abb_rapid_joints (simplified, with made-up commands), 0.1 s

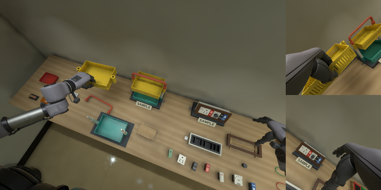R joints -4 57 111 46 -63 20, 482 -484 324, 0 0 -100, 100 0 0, 96, tips 15 -12 123, 26 105 124, 5 106 125, -16 106 122, -40 102 103. L joints -36 72 121 10 -27 55, 439 419 315, 26 1 -97, -95 18 -25, 0, tips 15 -41 124, 21 -55 125, 5 -52 125, -11 -49 121, -28 -49 109. Torso joints 647. Base. Head 20 66. Camera 216 21 937, 38 14 -91, 34 -94 0
T_ROB_R: MoveAbsJ [-3.5,56.6,111.2,45.5,-62.8,19.8], v10, fine, tool0;
T_ROB_R: g_MoveTo 96.0;
T_ROB_R: Set_thumb [15.0,-12.1,123.1];
T_ROB_R: Set_index [25.9,105.4,124.4];
T_ROB_R: Set_middle [5.0,106.3,125.3];
T_ROB_R: Set_ring [-16.1,106.2,121.7];
T_ROB_R: Set_little [-39.7,102.0,103.2];
T_ROB_L: MoveAbsJ [-35.6,71.7,121.3,10.2,-27.0,54.7], v10, fine, tool0;
T_ROB_L: g_MoveTo 0.0;
T_ROB_L: Set_thumb [15.4,-41.0,123.6];
T_ROB_L: Set_index [21.1,-54.8,125.5];
T_ROB_L: Set_middle [5.0,-51.6,125.1];
T_ROB_L: Set_ring [-10.9,-48.9,121.3];
T_ROB_L: Set_little [-28.4,-48.6,109.0];
Set_torso [647.3];
Set_base [0.0,0.0,0.0];
Set_head [20.1,66.0];

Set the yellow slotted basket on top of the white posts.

T_ROB_R: MoveAbsJ [-3.5,56.6,111.1,45.5,-62.8,19.8], v300, fine, tool0;
T_ROB_L: MoveAbsJ [-35.4,71.3,121.3,10.2,-27.1,54.2], v300, fine, tool0;
T_ROB_L: Set_thumb [18.3,-65.2,112.5];
T_ROB_L: Set_index [20.1,-36.9,117.4];
T_ROB_L: Set_middle [5.0,-44.7,121.3];
T_ROB_L: Set_ring [-11.0,-45.7,119.8];
T_ROB_L: Set_little [-30.3,-48.3,108.9];
Set_base [-45.3,-25.4,0.0];
